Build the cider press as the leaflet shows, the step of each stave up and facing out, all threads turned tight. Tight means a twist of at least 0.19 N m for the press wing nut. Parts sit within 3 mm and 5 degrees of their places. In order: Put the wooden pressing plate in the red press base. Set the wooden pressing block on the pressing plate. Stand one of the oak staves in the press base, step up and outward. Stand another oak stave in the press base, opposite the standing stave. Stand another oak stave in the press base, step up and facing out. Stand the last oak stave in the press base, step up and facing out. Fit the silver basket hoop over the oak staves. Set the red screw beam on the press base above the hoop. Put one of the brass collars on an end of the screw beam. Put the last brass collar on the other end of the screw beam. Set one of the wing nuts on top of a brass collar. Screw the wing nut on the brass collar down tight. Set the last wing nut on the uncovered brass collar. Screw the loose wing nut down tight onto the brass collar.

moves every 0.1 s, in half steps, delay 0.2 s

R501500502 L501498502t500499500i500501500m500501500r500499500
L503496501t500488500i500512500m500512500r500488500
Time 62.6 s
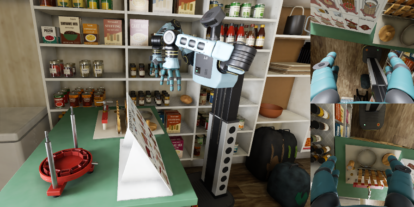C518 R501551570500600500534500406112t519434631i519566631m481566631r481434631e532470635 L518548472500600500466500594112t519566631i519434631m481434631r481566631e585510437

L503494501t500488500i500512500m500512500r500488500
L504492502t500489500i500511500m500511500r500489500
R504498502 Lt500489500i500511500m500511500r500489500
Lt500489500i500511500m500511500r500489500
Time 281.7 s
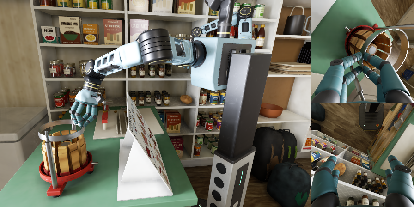C518 R565536577500600500420500440112t519434631i519566631m481566631r481434631e637456567 L427577418475592469442460429000t518505631i519493630m481493630r481506631e501502394

L501500497514500488500
L501502497515502487500
L502508499512502489500i500537469m500537471r500461465
L502514499507500493500
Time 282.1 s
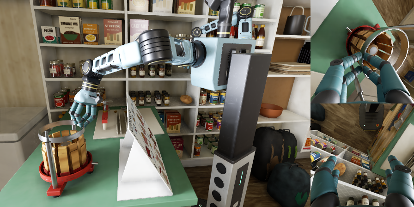C518 R565536577500600500420500440112t519434631i519566631m481566631r481434631e637456567 L427577418478594473440465428000t518505631i519493630m481493630r481506631e501503394

L503520501
L503524501502500499500
L504524499
L504520499
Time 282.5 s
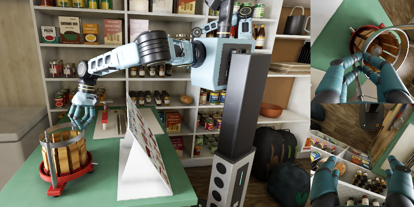C518 R565536577500600500420500440112t519434631i519566631m481566631r481434631e637456567 L427580418484596479438473426000t518505631i519493630m481493630r481506631e500504394

L504512499
hold
hold
L503500501
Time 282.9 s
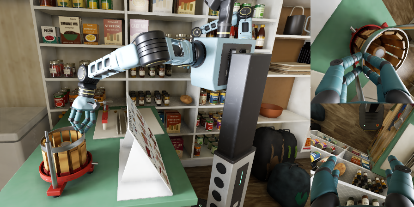C518 R565536577500600500420500440112t519434631i519566631m481566631r481434631e637456567 L427584418484597479438474426000t518505631i519493630m481493630r481506631e499504395

hold
hold
hold
L504502499500500500500t500476485i500533475m500533477r500465472
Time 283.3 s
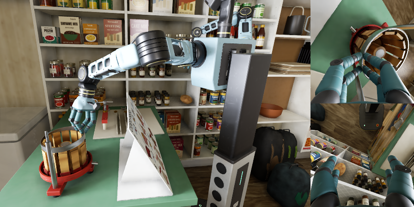C518 R565536577500600500420500440112t519434631i519566631m481566631r481434631e637456567 L427584418484596479438474426000t518505631i519493630m481493630r481506631e499504395

Lt500489495i500515492m500515493r500483491
Lt500501500i500499500m500499500r500501500
L502502499t500503500i500497500m500497500r500503500
Lt500504500i500496500m500496500r500504500
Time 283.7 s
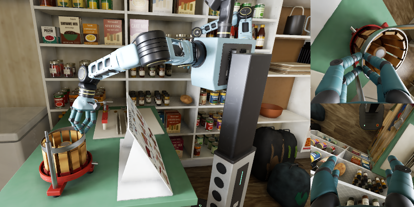C518 R565536577500600500420500440112t519434631i519566631m481566631r481434631e637456567 L427584418484596479438474426000t518506631i519492630m481493631r481507631e499504395

Lt500508500i500493500m500493500r500507500
L502500499t501508500i500493501m500493500r500508500
Li500497501m500497500r500507500
Lt500501500r500503500
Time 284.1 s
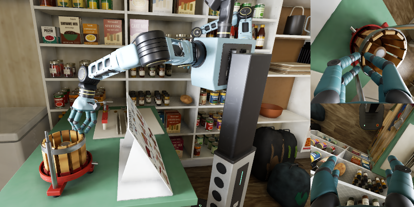C518 R565536577500600500420500440112t519434631i519566631m481566631r481434631e637456567 L427584418484596479438474426010t518513631i519487630m481487631r481512631e499504395

L504484499t500499500r500500501
L504466499t500503500i500496500m500496500r500503500e513500494
L506450505500502500500t500516500i500484500m500484500r500515500e514502493
L507442514502506499500i500484500m500484500r500515500
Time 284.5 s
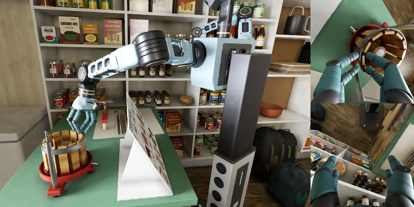C518 R565536577500600500420500440112t519434631i519566631m481566631r481434631e637456567 L427583418484596479438474426015t519516631i519485631m481485631r481516631e499504395

L514456541503510498500
L521476570505514497500
L531496602505518494500
L535504622505520494500
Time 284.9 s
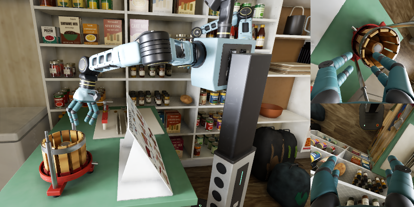C518 R565536576500600500420500440112t519434631i519566631m481566631r481434631e637457567 L428575422484597481435475428046t519531631i519469631m481470631r481530631e501504394

L532508636507522493500
L527510639507524493500
L516510641507524493500
L504510640507524493500
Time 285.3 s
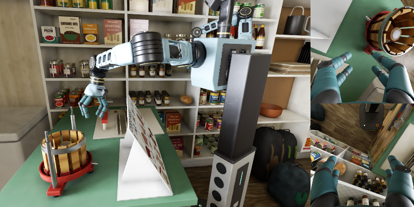C518 R565536577500600500420500440112t519434631i519566631m481566631r481434631e637457567 L433576442485598486426479435047t519532631i519468631m481468631r481531631e495504397

L494510640507524493500
L485510641507524493500
L478510641507524493500
L475510641507524493500
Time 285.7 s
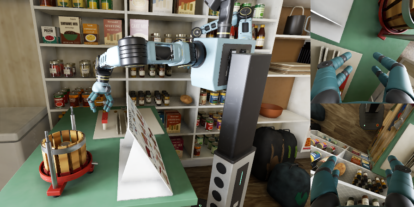C518 R565536577500600500420500440112t519434631i519566631m481566631r481434631e637457567 L433578466488599491417485446047t519532631i519468631m481468631r481531631e482507406

L475510641505522494500
L475510641505524494500e445522618
L474510639505524494500e453516626
L472508640505524494500
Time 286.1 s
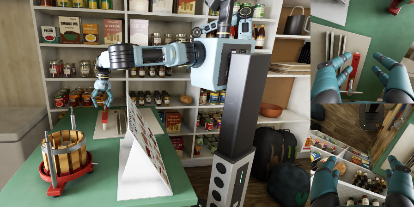C518 R565536577500600500420500440112t519434631i519566631m481566631r481434631e637457567 L428580490492600495410491457047t519532631i519468631m481468631r481531631e470513423

L473508637504522492500
L473506635504522492500
L479506611504518495500
L485504585503514498500
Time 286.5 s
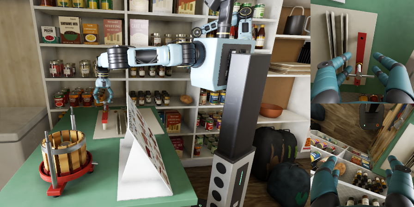C518 R565536577500600500420500440112t519434631i519566631m481566631r481434631e638457567 L423582513498600498405497469047t519532631i519468631m481468631r481531631e463516445

L492502549
L497500521501504502500
L501498504501502502500
L501498497
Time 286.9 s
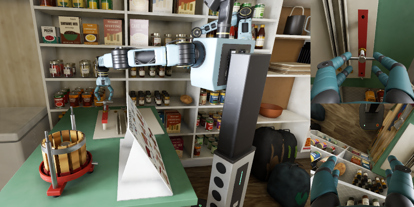C518 R565536577500600500420500440112t519434631i519566631m481566631r481434631e638457567 L421583528500600499403500477047t519532631i519468631m481468631r481531631e463518463

hold
hold
L502512499
L502528499
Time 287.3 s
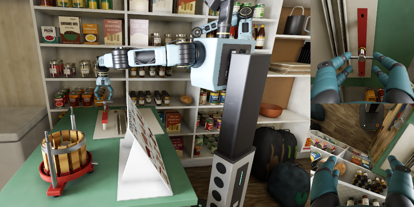C518 R565536577500600500420500440112t519434631i519566631m481566631r481434631e638457567 L421583528500600499403500477047t519532631i519468631m481468631r481531631e463518464

L502546499
L502558499
L503566498
L502568499
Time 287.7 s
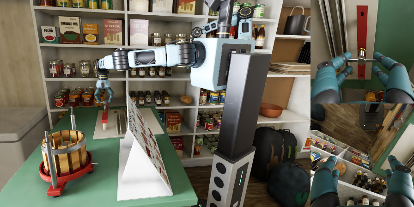C518 R565536577500600500420500440112t519434631i519566631m481566631r481434631e638457567 L420589528500600499403500477047t519532631i519468631m481468631r481531631e463519465

L503568498
L503566498
L503558498
L502548499t500494500i500506500m500506500r500494500
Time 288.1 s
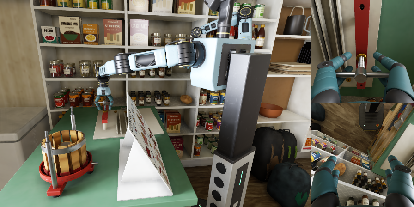C518 R565536577500600500420500440112t519434631i519566631m481566631r481434631e638457567 L420600528500600499403500477047t519532631i519468631m481468631r481531631e465524468

L502532499t500488500i500512500m500512500r500488500
L503518501503502501500t500488500i500512500m500512500r500488500
Lt500495499i500508498m500507499r500492498
Lt500490496i500519493m500518494r500482493
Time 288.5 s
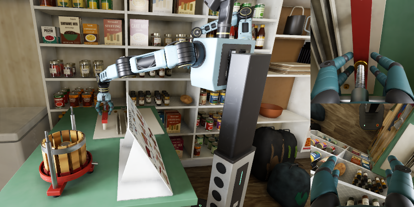C518 R565536577500600500420500440112t519434631i519566631m481566631r481434631e638457567 L420608528500600499403500477032t519524631i519475632m481475631r481524632e466528471

L503502498500500500500t500481491i500530485m500530486r500471485
Lt500476488i500537479m500537479r500463479
Lt500475487i500539477m500539477r500462477
Li500539477r500461476
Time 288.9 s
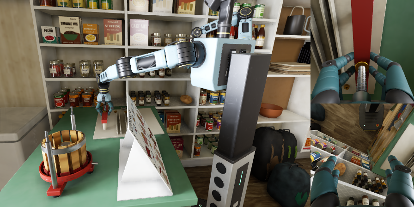C518 R565536577500600500420500440112t519434631i519566631m481566631r481434631e638457567 L420609528500600500402500478026t519520630i519478630m481478630r481520630e466529471

L503496498
L503492498t500475488
L502486499
L503478498
L503466498
L503454498
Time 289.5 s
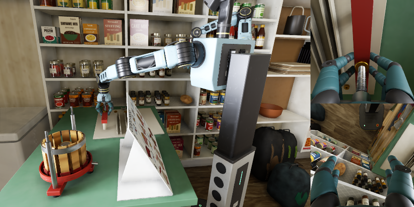C518 R565536577500600500420500440112t519434631i519566631m481566631r481434631e638457567 L420609528500600500402500478025t519520630i519479630m481479630r481520630e466529471

L505432497
L504398495
L506380481500502500500
L508376458
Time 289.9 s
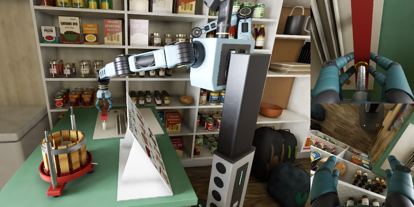C518 R565536577500600500420500440112t519434631i519566631m481566631r481434631e638457567 L420602527500600500402500478025t519520630i519479630m481479630r481520630e465526468

L512394429500504500500
L515414401500504500500
L515434381
L516450368499504498500
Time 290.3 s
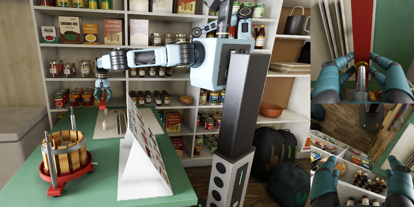C518 R565536577500600500420500440112t519434631i519566631m481566631r481434631e638457567 L421584520499600500402499480025t519520630i519479630m481479630r481520630e462518457

L517458365
L517460365499504498500
L518460367
L518460367499504498500
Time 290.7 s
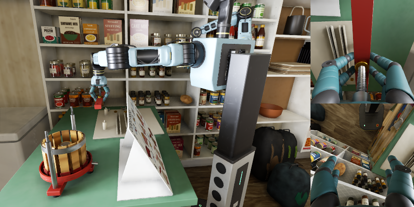C518 R565536576500600500420500440112t519434631i519566631m481566631r481434631e638457567 L423576499499600500402500481025t519520630i519479630m481479630r481520630e465514437

L519460364
L517460365500504500500
L516460363
L516460363500504500500e563488426
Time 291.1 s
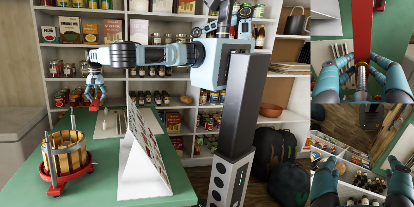C518 R565536577500600500420500440112t519434631i519566631m481566631r481434631e638457567 L425571477500600500401500483025t519520630i519479630m481479630r481520630e472511419

L511460364
L508460366499504498500
L501462366
L494462366497504499500
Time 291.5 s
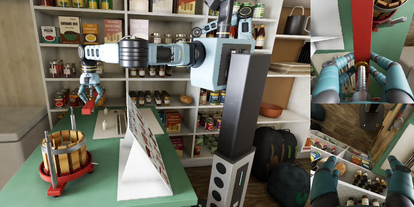C518 R565536576500600500420500440112t519434631i519566631m481566631r481434631e638457567 L426565454499600501401500485025t519520630i519479630m481479630r481520630e484508405

L484460366
L476460369498504501500e523498484
L469460369e510502493
L465460371498504501500
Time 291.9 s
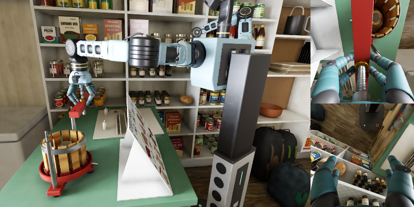C518 R565536577500600500420500440112t519434631i519566631m481566631r481434631e638457567 L424560432500600500401500487025t519520630i519479630m481479630r481520630e493506398

L466468383
L472482403
L482498430498502501500
L491514458
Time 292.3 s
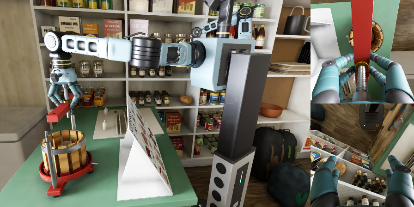C518 R565536576500600500420500440112t519434631i519566631m481566631r481434631e638457567 L418556411500600500401500489025t519520630i519479630m481479630r481520630e494506397

L497518478
L502512492
hold
Lm500539476
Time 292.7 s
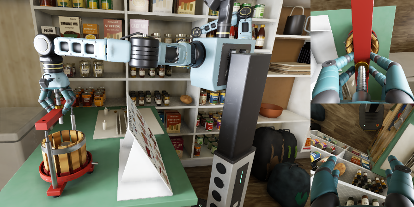C518 R565536576500600500420500440112t519434631i519566631m481566631r481434631e638457567 L415559404500600500401500490025t519520630i519479630m481479630r481520630e492506398

hold
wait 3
L508490502
hold
hold
